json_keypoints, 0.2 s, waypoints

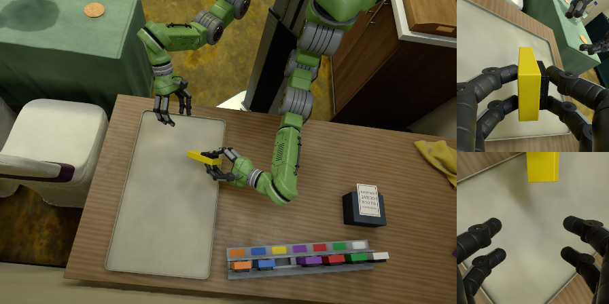R 539 88 175, 14 58 -80, 92 21 32, 62, tips 18 -39 146, 18 39 147, -18 39 147, -18 -39 146. L 520 277 148, 32 -86 -41, -64 -51 57, 23, tips 18 19 146, 18 -20 146, -18 -20 146, -18 19 146. Base. Camera 731 505 981, -30 -24 -92, -80 60 10
{"right": {"points": [521.4, 18.4, 271.1, 501.0, 79.1, 161.7, 576.4, 96.3, 187.6], "thumb": [18.4, -38.8, 146.4], "index": [18.4, 38.7, 146.6], "middle": [-18.4, 38.8, 146.5], "ring": [-18.4, -38.7, 146.3]}, "left": {"points": [482.4, 379.6, 197.0, 506.6, 265.8, 160.4, 534.3, 288.0, 135.5], "thumb": [18.4, 19.3, 145.8], "index": [18.4, -20.0, 145.9], "middle": [-18.4, -20.1, 145.8], "ring": [-18.4, 19.3, 145.6]}, "base": [0.0, 0.0, 0.000]}

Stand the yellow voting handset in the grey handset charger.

{"right": {"points": [521.3, 18.4, 271.1, 500.6, 79.0, 161.7, 576.5, 96.4, 187.7], "thumb": [18.4, -38.6, 146.4], "index": [18.4, 38.5, 146.6], "middle": [-18.4, 38.9, 146.5], "ring": [-18.4, -38.8, 146.3]}, "left": {"points": [481.1, 421.4, 215.8, 507.5, 321.0, 153.9, 532.0, 335.1, 148.3], "thumb": [18.3, -1.9, 136.0], "index": [18.4, 10.8, 130.9], "middle": [-18.4, 11.2, 130.7], "ring": [-18.4, -10.2, 131.7]}}
